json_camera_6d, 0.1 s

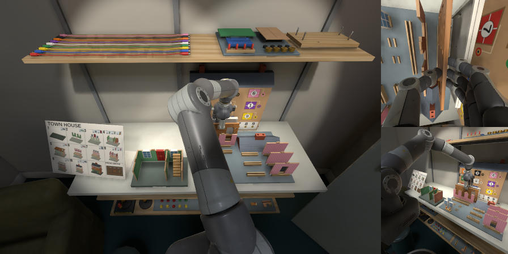R 174 -19 1064, 0 59 81, -2 -81 59, 7, tips 0 -18 176, 30 13 178, 0 12 178, -30 12 178. Base. Camera 889, 0 -72 -70
{"arm": {"position": [0.174, -0.019, 1.064], "rotation": [-1.000, 0.015, -0.014, -0.020, -0.810, 0.586], "gripper": 0.007, "thumb": [0.000, -0.018, 0.176], "index": [0.030, 0.013, 0.178], "middle": [0.000, 0.012, 0.178], "ring": [-0.030, 0.012, 0.178]}, "base": [0.000, 0.000, 0.000]}

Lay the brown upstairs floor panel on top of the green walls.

{"arm": {"position": [0.174, -0.019, 1.065], "rotation": [-1.000, 0.015, -0.014, -0.021, -0.810, 0.587], "gripper": 0.000, "thumb": [0.000, -0.008, 0.172], "index": [0.030, 0.007, 0.176], "middle": [0.000, 0.005, 0.176], "ring": [-0.030, 0.010, 0.177]}, "base": [0.000, 0.000, 0.000]}
